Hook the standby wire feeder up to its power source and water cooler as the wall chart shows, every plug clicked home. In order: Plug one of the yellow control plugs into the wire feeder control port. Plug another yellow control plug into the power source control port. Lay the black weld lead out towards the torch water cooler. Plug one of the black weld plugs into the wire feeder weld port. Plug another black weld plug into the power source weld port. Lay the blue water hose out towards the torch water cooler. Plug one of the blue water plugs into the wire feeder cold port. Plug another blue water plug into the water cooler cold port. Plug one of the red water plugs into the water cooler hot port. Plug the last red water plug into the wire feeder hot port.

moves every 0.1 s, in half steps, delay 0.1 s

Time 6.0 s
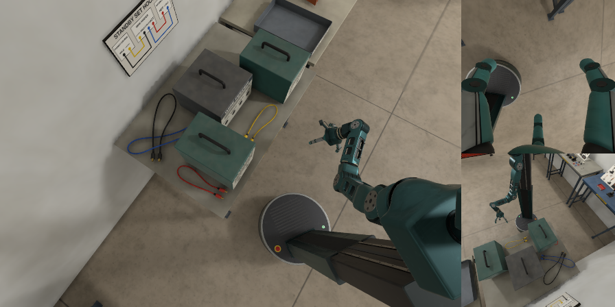C573 R622801359506598520598491519148t500416653i573542653m427542653e613742289

hold
R500494500
R500484500e500484500
R500474500e500470500
R500474500e500468500
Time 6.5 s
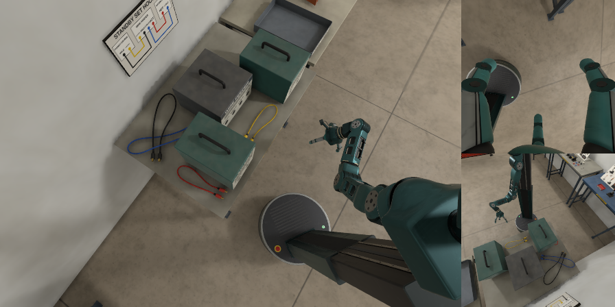C573 R622797359506598520598491519148t500416653i573542653m427542653e613739289

R500486500
hold
hold
R500498500
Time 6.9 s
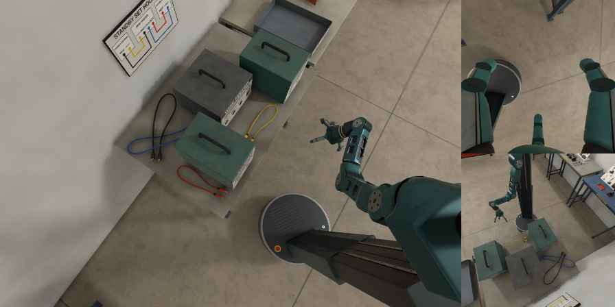C573 R622796359506598519598491519148t500416653i573542653m427542653e613737289

hold
hold
B504500497
B512500491
B522500484
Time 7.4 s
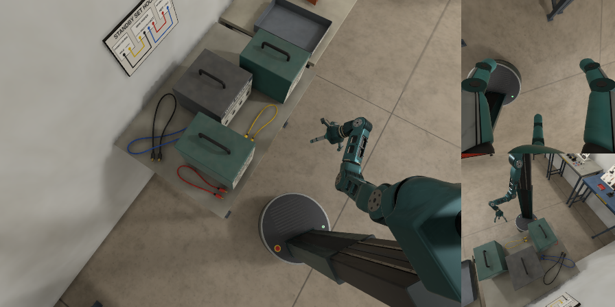C573 R622796360506598520598491518148t500416653i573542653m427542653e613737291

B532499477
B541499470
B549498465
B556498460
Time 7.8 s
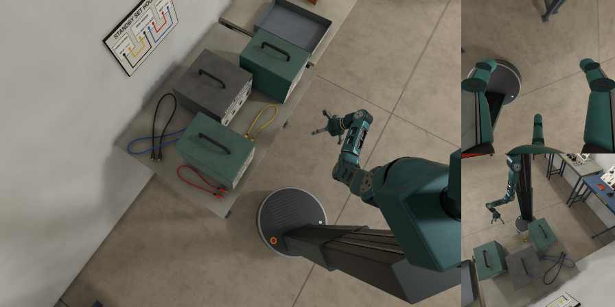C573 R626796374507598519599491510148t500416653i573542653m427542653e611737305

B562498456
R502500501 B566497453
B570497449
B572496448
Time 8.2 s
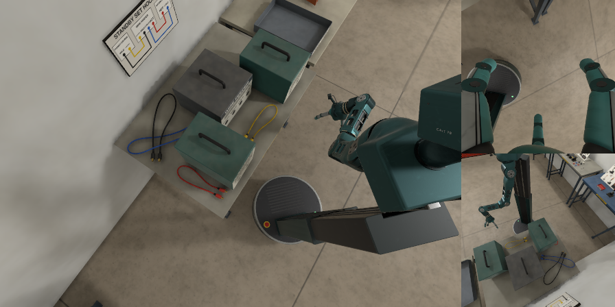C573 R635796396510598518599491496148t500416653i573542653m427542653e611737330

B573496448
R502502501 B572496449
B569497452
B566497454
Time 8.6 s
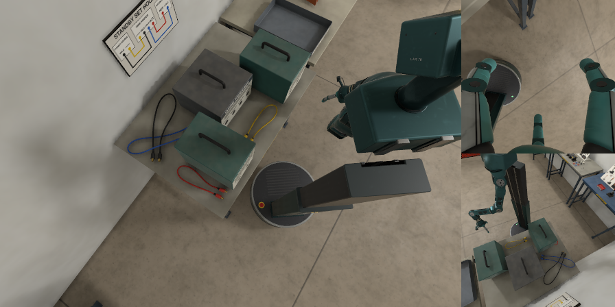C573 R648796419512598516598491481148t500416653i573542653m427542653e614737357

B561497456
B555498461
B547498467
B540499472
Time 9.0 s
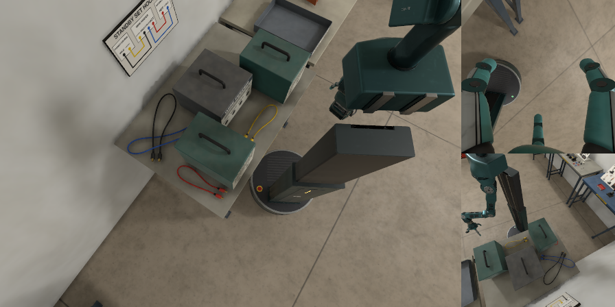C573 R660796435514598514595491470148t500416653i573542653m427542653e619737378

B531499478
B522499485
R497498497 B512499491
hold
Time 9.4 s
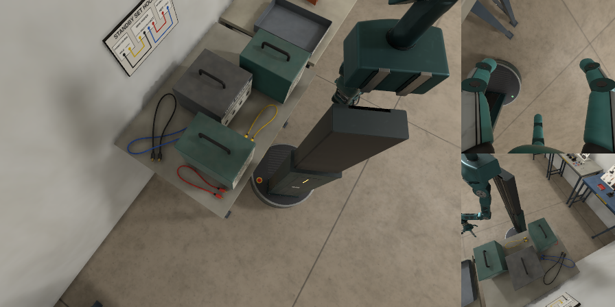C573 R666796442515598513593491465148t500416653i573542653m427542653e622737386

hold
hold
R500498500
hold
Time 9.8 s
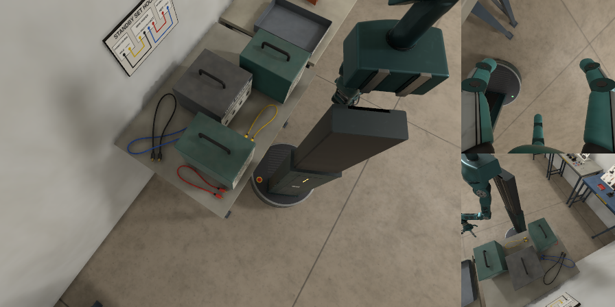C573 R665796441515598514593491466148t500416653i573542653m427542653e622737386

hold
R470498490508492501500t500505500i495497500m505497500 B500500500
R436492478516484502500t500511500i491495500m509495500
R409486473523480501500t500511500i490494500m510494500
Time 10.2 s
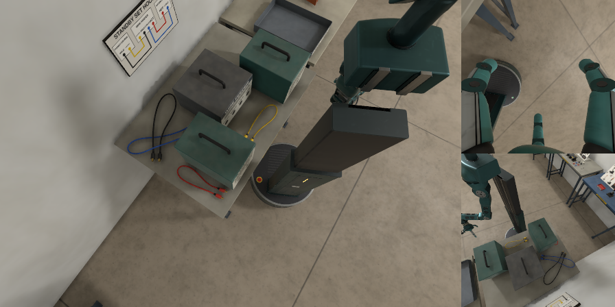C573 R660795440513597520595493470140t500421653i568539653m432539653e617740382

R396478479527478503500t500509500i491495500m509495500
R391470485525478502500t500506500i491495500m509495500
R393464492524478499500t500505500i491495500m509495500
R397458498522478498500t500506500i491495500m509495500
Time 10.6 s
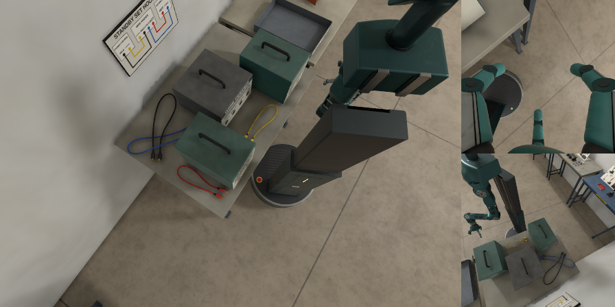C573 R638789437509592539599497484116t500432653i556533653m444532653e601743369

R399452499522478500500t500507500i491495500m509495500
R400446500519476501500t500508500i490494500m510494500
R402444501516476502500t500508500i490494500m510494500
R406442502516476502500t500508500i490494500m510494500
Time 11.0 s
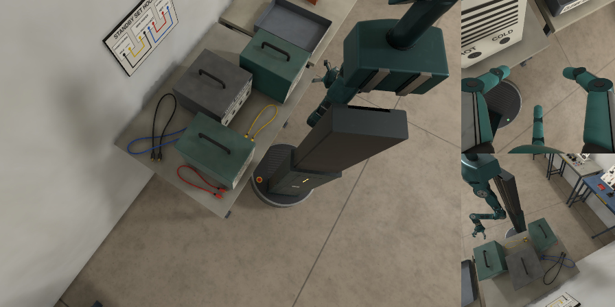C573 R617778437501586552600498500092t500441653i545526653m455526653e591743359

R406440502514474502500t500508500i490494500m510494500
R406440502514472502500t500508500i490494500m510494500
R411444500512472503500t500508500i489494500m511494500
R444464498508482501500t500511500i489494500m511494500
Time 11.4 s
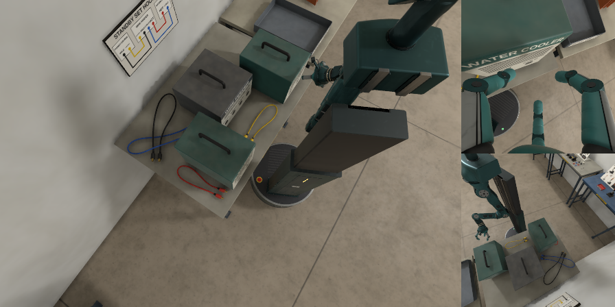C573 R597765438491580559598498519067t500451653i533519653m467519653e590742353

R479486498504492502500t500512500i489494500m511494500
R497500501t500513500i495497500m505497500
Rt500513499i496497499m504497499
Rt500507499
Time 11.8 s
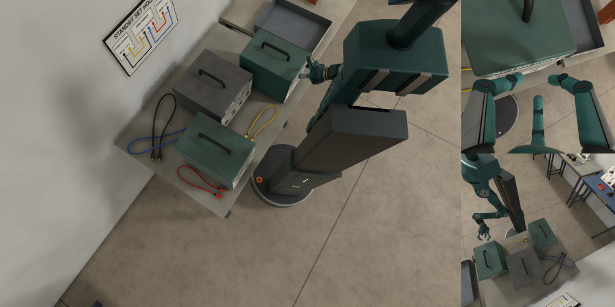C573 R594764438488579560597498522043t500466653i524514653m476514653e590742352

Rt500508497i486492495m514492495
Rt500502500i499499500m501499500
Rt500503501
R496496498
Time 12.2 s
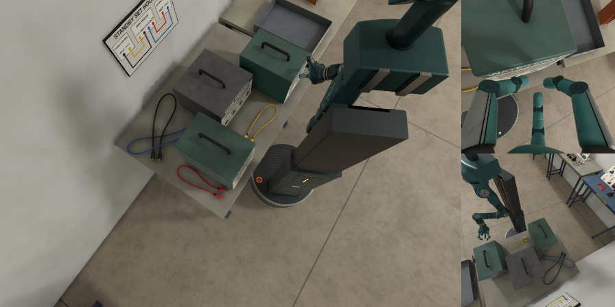C573 R594764438488579560597498522032t500472652i519511652m481511652e590742352

R480478496500498506500t500507497i491495496m509495496
R457460493500494511500t500501500i501501500m499501500
R434452492504484512500
R418456490508474512500
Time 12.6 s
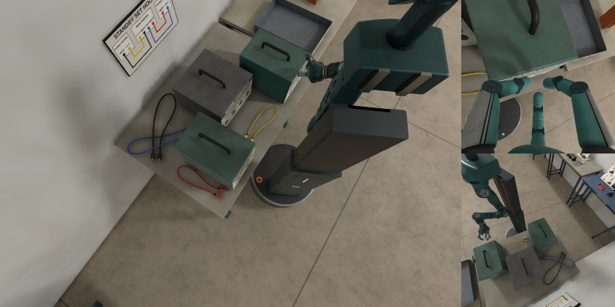C573 R586757437481578560596503527030t500475652i519511651m481511651e592742352

R413466485509466510500
R414478482510462508500
R422488479510460506500
R428498476509460504500
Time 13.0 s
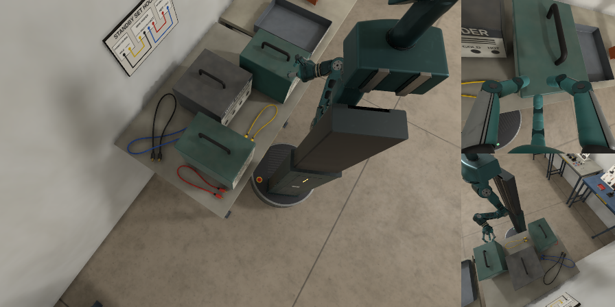C573 R568752433462572557586505551034t500474652i522513652m478513652e595742352

R431508473510460502500
R435516473511460500500
R441522471511462500500
R445528471509462499500
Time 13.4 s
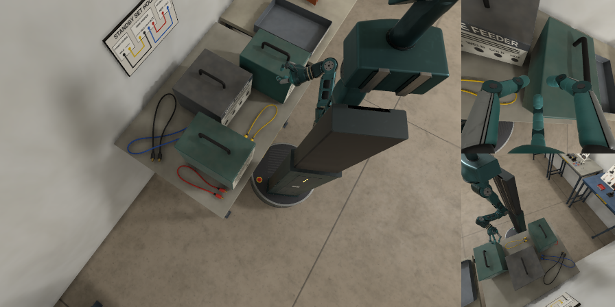C573 R554754427447568550569501573034t500474652i522513652m478513652e598742351

R450536470510462502500
R452540469510460502500
R458544465511460500500
R462544462513462501500
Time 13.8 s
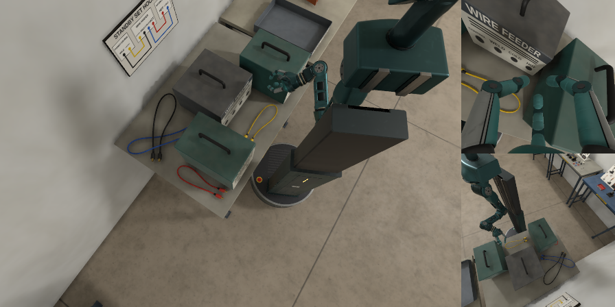C573 R544762420434565538546495589034t500474652i522513652m478513652e600742351

R467546460512464503500
R469548459514464504500
R475546457514462504500
R477546456514462504500
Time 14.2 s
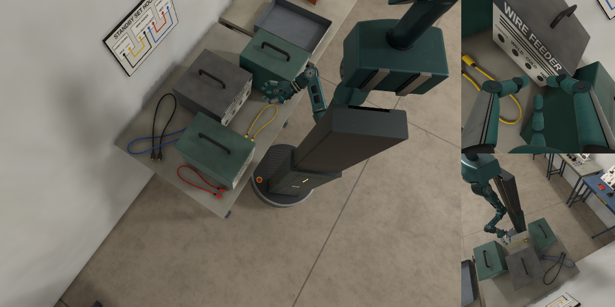C573 R537772411424560525521486597034t500474652i522513652m478513652e602742350

R482544454514462504500
R485544453514464504500
R488542452514464504500
R490538450514464504500
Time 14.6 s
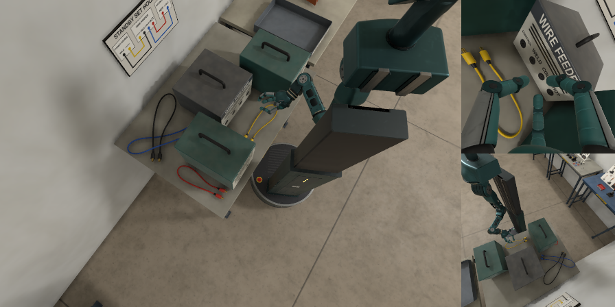C573 R533781401417556510496476597034t500474652i522513652m478513652e604742350

R494536452514462504500
R495534455514462504500
R494532456514462504500
R492530456512462503500
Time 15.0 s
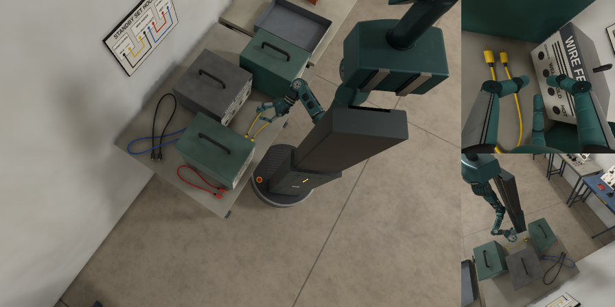C573 R532788390415553493471466590034t500474652i522513652m478513652e605742352

R492528458510462502500
R491526459511462500500
R489524463511462500500
R487524464511462500500
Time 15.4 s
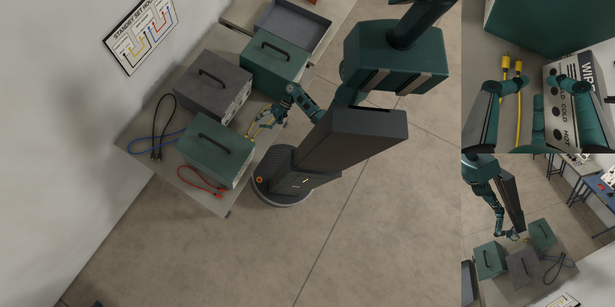C573 R530794381419553474449459576034t500474652i522513652m478513652e604743357

R483526467509462499500
R482528471507462499500
R481530477505460498500
R485534483504462495500
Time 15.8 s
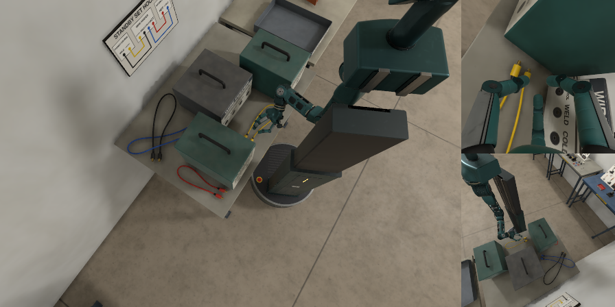C573 R527800374429555456430456556034t500474652i522513652m478513652e600743364

R490540494501464492500
R497540501499468491500
R501526503499480493500
hold
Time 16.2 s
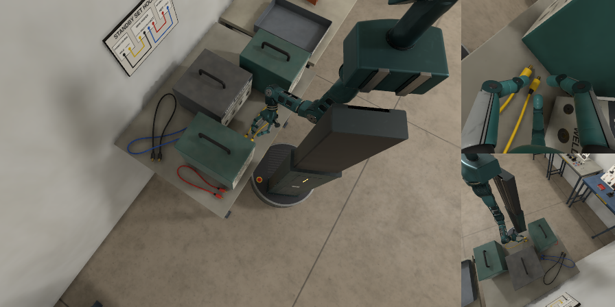C573 R526807373443558442418459540034t500474652i522513652m478513652e590743373

hold
hold
hold
R474508500500502500500
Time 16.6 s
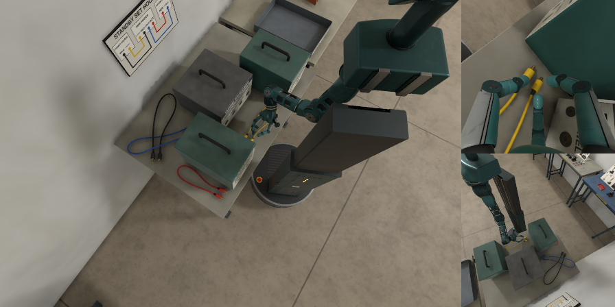C573 R526807373444559442417460539034t500474652i522513652m478513652e590743373

R450516501
R437524500500504500500
R442530500
R461538499
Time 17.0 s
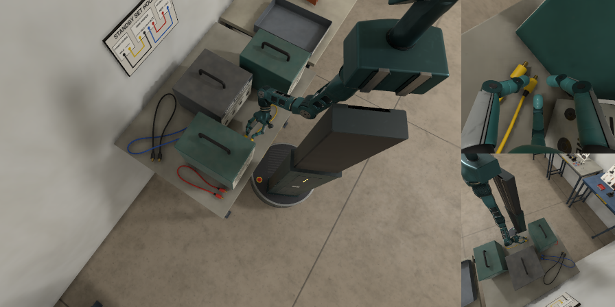C573 R515812373442558443418460541034t500474652i522513652m478513652e581741379

R480542500502502501500
R494538500
R497530501
R500518500
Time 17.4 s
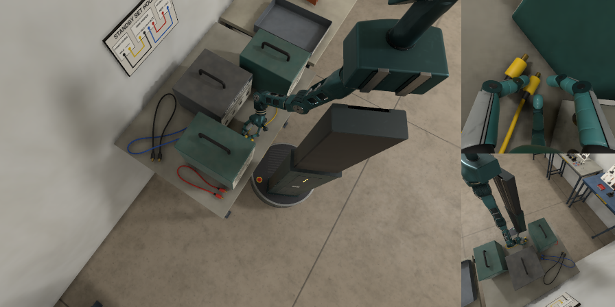C573 R512820373442558444419459542034t500474652i522513652m478513652e574739383

R500510500
hold
hold
hold
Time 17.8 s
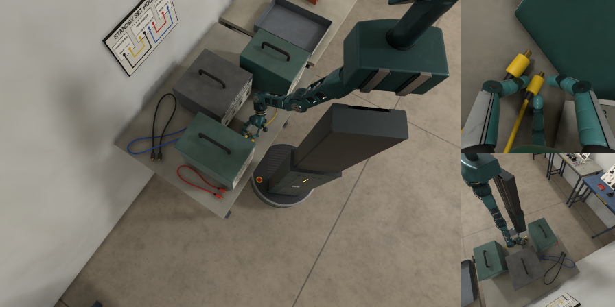C573 R512821373442558444419459542034t500475652i522513652m478513652e573738384

R500504500t500504501i496498501m504498501
R500508500t500510501i491495501m509495501
Rt500510500i490494500m510494500
Rt500503498i494497497m506497497
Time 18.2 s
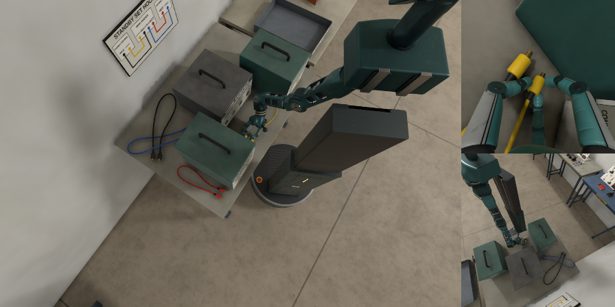C573 R512821373442558443419459542021t500481654i515509653m482510654e572738384

Rt500508495i491495493m512493492
Rt500513492i487492490m518490488
Ri489494493
Ri491495495
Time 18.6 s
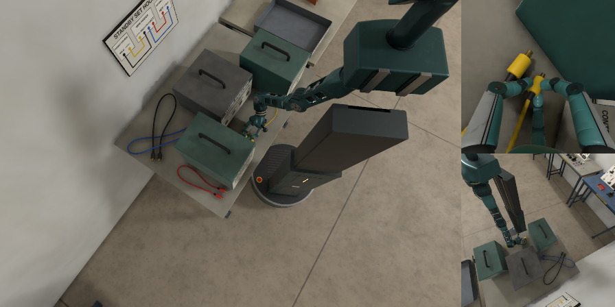C573 R512822373442558443419459542017t500482652i511506649m483510652e572738384

hold
hold
R501488503501502498500
R502472501498508499500
R501466498496520500500t500511494i496498498m514491492
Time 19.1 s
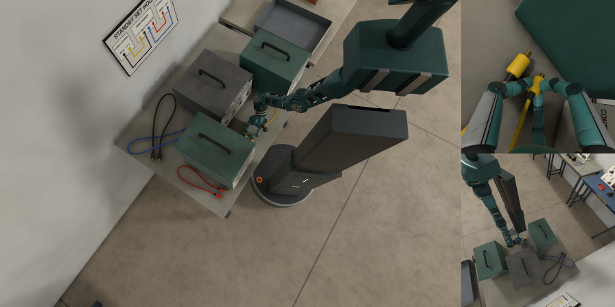C573 R512819373441558445420460544016t500481652i510506648m483510652e576739382

R503470497492532503500t500509495i499499499m512492493
R503472499490538504500m512492493
R497472501487540505500m512492493
R491474505487538505500t500509496i500499500m511492494
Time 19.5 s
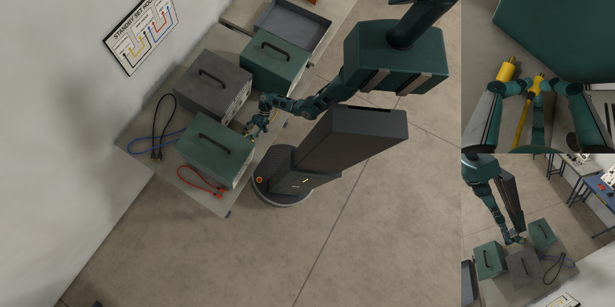C573 R512813373427554458434462565017t500481651i510506648m483510652e587743374

R485478509487538505500m511492494
R479484513487538505500i500500501m511492494
R477490514488538504500m510492494
R477494514488538502500m510491494
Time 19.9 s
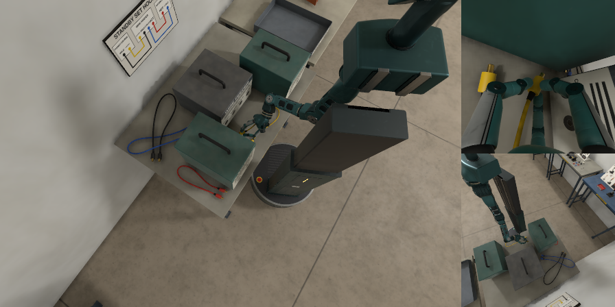C573 R507809376416549474455467583017t500481651i511506649m483510652e593743370

R480498511489540500500i500499500m510491494
R480500511491540501500t500510495i499498499m511491493
R484500508492540499500i499498499m511490493
R484498508494540500500t500512495i497497499m513489492
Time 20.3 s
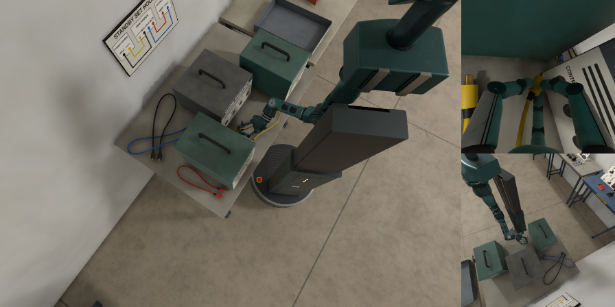C573 R503809379412548499484474595017t500481651i511506649m483510651e598743366

R487500505494540500500t500513494i495496498m515488491
R487500505494540500500t500514493i495496497m516487490
R487500505494540500500i495496497m516487490
R487498505496540500500i496496497m516487490
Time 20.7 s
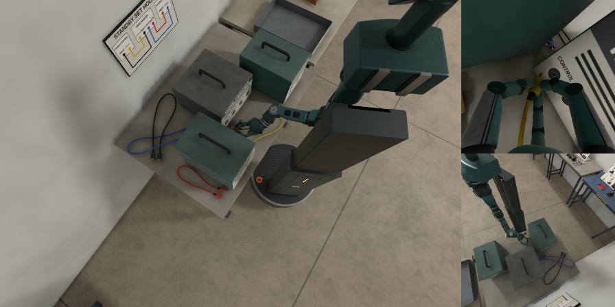C573 R500809381415549519509478597016t500481651i510506649m483510651e603743364

R487498505496538500500i496496497m516487489
R484500506494536500500i496496497m515487489
R483498510496530500500t500511494i499498499m513488491
R488498508497518501500t500510496i502500501m510490494
